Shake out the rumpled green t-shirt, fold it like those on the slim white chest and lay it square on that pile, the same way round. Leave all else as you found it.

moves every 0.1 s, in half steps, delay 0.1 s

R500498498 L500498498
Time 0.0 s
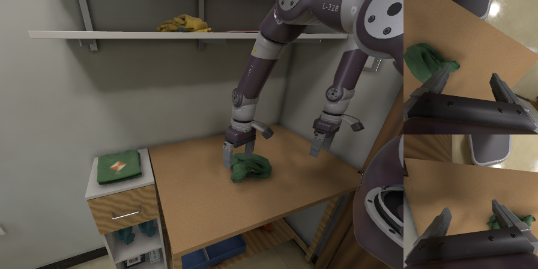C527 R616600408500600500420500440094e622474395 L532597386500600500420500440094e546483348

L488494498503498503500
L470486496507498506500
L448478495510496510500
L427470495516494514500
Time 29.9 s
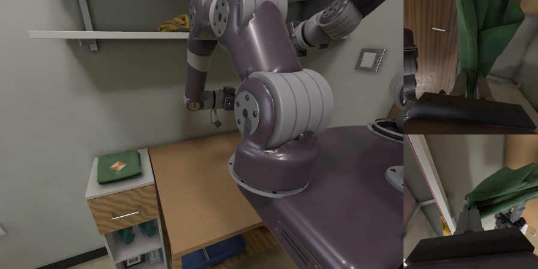C527 R553512424459537584515593466004e620446344 L550552421598507518482500598020e504490377

L500498498500500500490
L500498498502500500494
L501498496502500500495
hold
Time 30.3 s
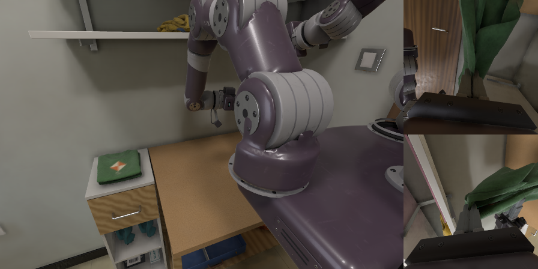C527 R553512424459537584515593466004e620446344 L550552421598507518482500598007e504490377

hold
hold
hold
hold
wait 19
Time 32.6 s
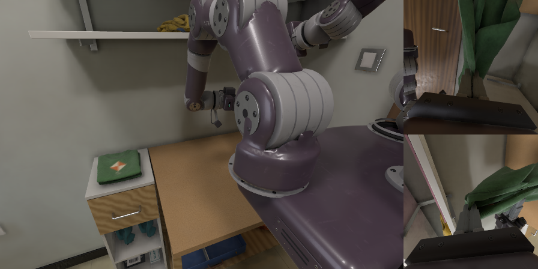C527 R553512424459537584515593466004e620446344 L550552421598507518482500598007e504490377

hold
L495496497503494505500
R502500500 L486494497506490509500
R502502500500502500500 L478492495511486515500
R502502500 L475490495515482517500
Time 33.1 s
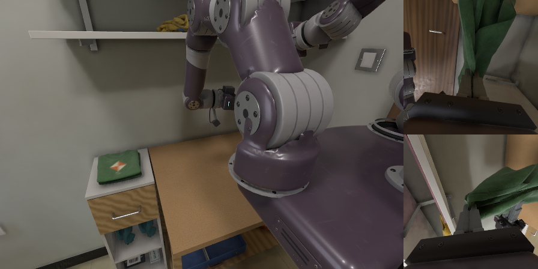C527 R554512424460537584515593466004e619446345 L548552421597511524477496597007e504487375

R502502500 L473488494514480519500
R502502502502502500500 L472488496514480519500
R502502502 L472488496516478520500
R503502503500502500500 L472486496516478522500
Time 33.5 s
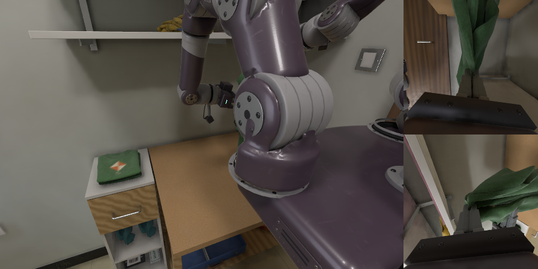C527 R554514425461537584515593466004e618446346 L541549420588522543462478590007e503477365

R504502501 L474486497514480521500
R504502501500502500500 L474484497514480519500
R503502503 L474484497516480520500
R502504502 L476484497516480520500
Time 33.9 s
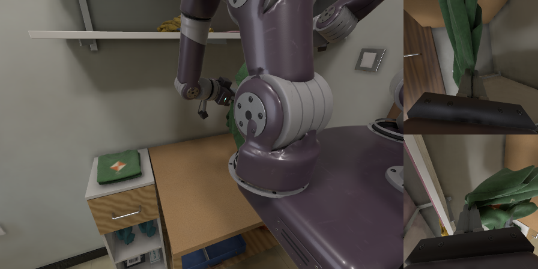C527 R554514426462538584515593465004e617446346 L535546420576529559453462580007e505469357

R502504502502502500500 L478484497516480520500
R503502503 L478482497514478519500
R503502503500502500500 L480480498514478519500
R504502501 L482480496516480522500
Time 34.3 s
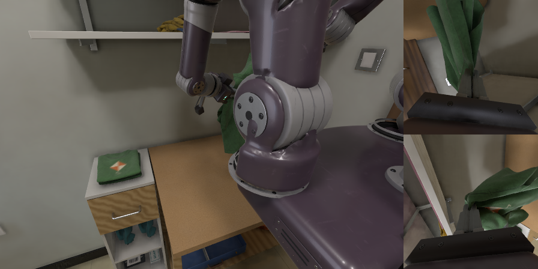C527 R554516427463537585515593466004e615446347 L529543419561531573448446566007e509464349

R504502501500502500500 L482480496512480523500
R503504503 L480482496505480524500
R503504503 L482482496503482525500
R502502502502502500500 L482480496502482527500e531474458
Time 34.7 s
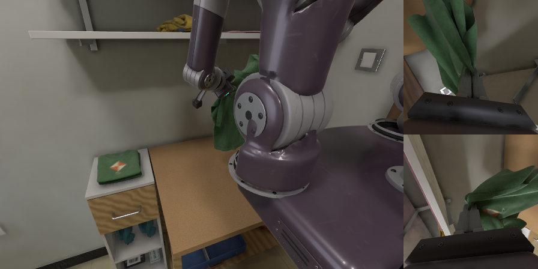C527 R555517428464538585515593465004e614446348 L525539419543536583450433555007e515458340

R502502502e493500505 L482480496500480527500e528470463
R502502502500502500500e495502503 L483480494500480527500e528470463
R503504505e495500505 L483478494500480527500
R503502503500502500500 L482476496502480527500
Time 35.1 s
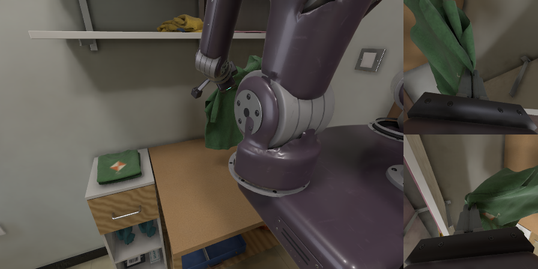C527 R555517429465537586514593465004e613446349 L522535418525542587456425549007e519454333

R503502503 L482476496502480527500
R502504502 L483476494500480527500
R502504502500502500500 L483476494500480527500
R503504505 L484474497500480527500
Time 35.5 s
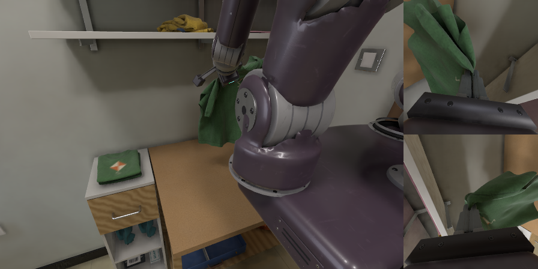C527 R555519430466538586514593465004e612446350 L517529417501544590467415541007e526450323

R503502505502502500500 L484472497500480527500
R503502505 L485472495500480527500
R503502503500502500500 L483472494502480527500
R503502503500504500500 L485472495500480527500
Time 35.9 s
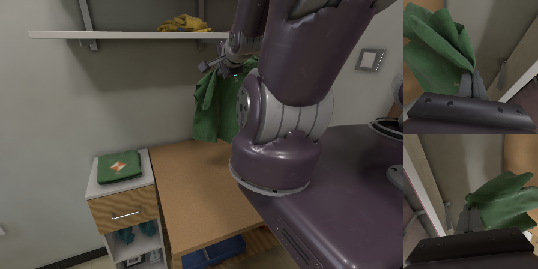C527 R556519431466537586514593465004e611447351 L515523416480541589479410537007e527448319

R503502503 L487478495499482522500
R503502503 L491484496501488516500
L496490499500494508500
hold
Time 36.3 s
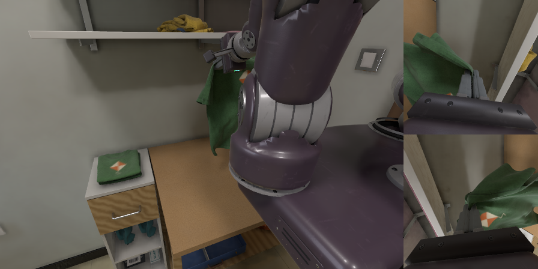C527 R556520431468537587513593465004e610447352 L513520415468538586486408536007e528447319

L500498498502498500500
hold
hold
hold
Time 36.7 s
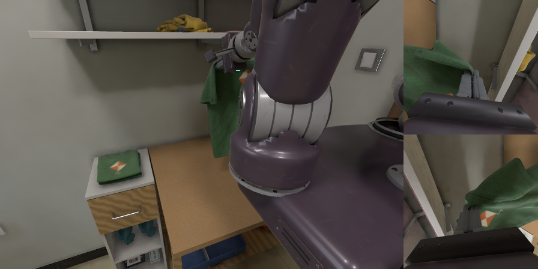C527 R556520431468537587513593465004e610447352 L513520415467538586486407535007e528447319

hold
hold
hold
hold
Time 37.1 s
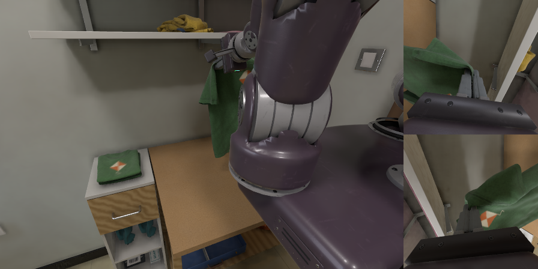C527 R556520431468537587513593465004e610447352 L513520415467538587486407535007e528447319

hold
hold
hold
hold
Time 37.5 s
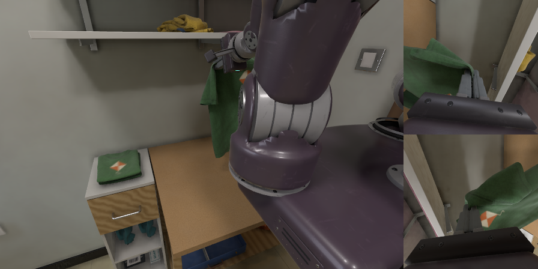C527 R556520431468537587513593465004e610447352 L513520415467538586486407535007e528447319

hold
hold
hold
hold
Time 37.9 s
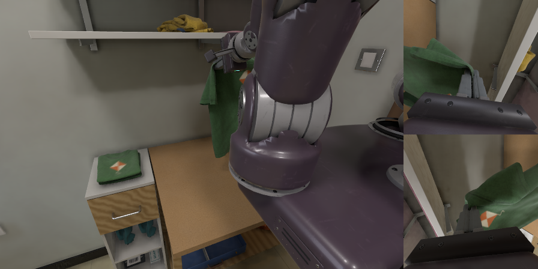C527 R556520431468537587513593465004e610447352 L513520415467538586486407535007e528447319

hold
hold
hold
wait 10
B493500500
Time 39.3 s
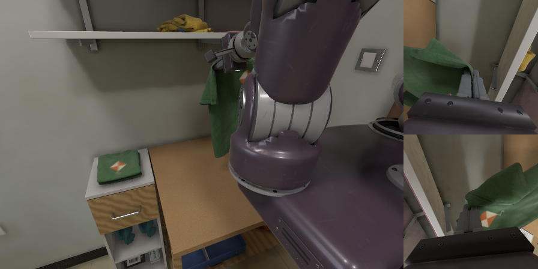C527 R556520431468537587513593465004e610447352 L513520415467538586486407535007e528447319

B479500500
B465500500
B454500500
B448500500
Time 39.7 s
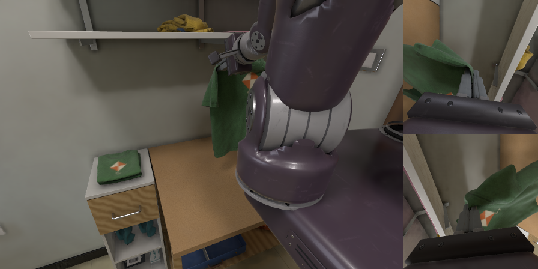C527 R561520419468538587513593465004e616447338 L517520403467538586486407535007e532447305

R501496496 B449500500
B457500500
B470500499
B487500499
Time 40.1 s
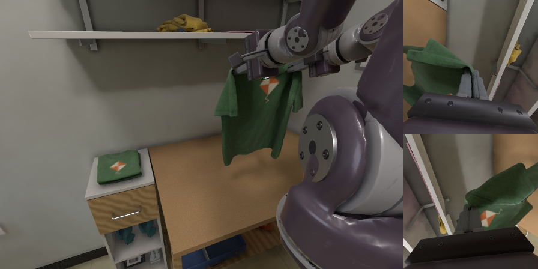C527 R567519400468537587513593466004e620447324 L524519384467537587486407535007e538447292

hold
hold
hold
hold
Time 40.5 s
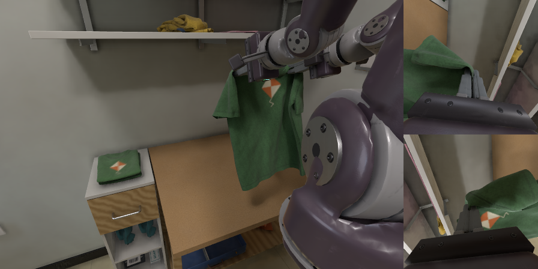C527 R567520402468538587513593465004e621447321 L524520385467538586486408535007e539447289

hold
hold
hold
hold
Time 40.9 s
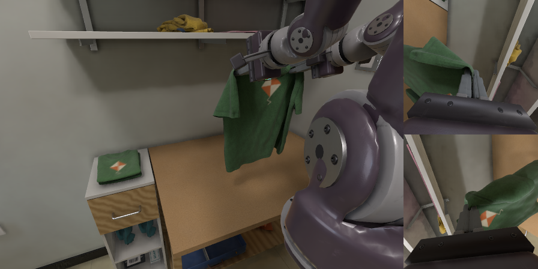C527 R568520400468537587513593465004e621447321 L525520384467538587486407535007e539447288

hold
hold
hold
hold
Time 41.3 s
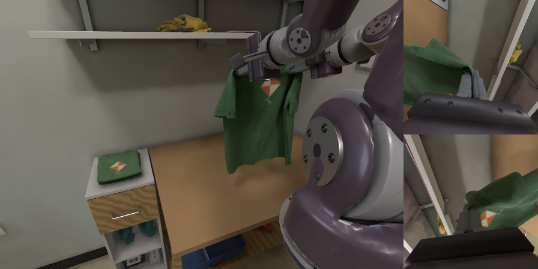C527 R567520401468537587513593465004e621447321 L524520384467538587486407535007e539447289

hold
hold
hold
hold
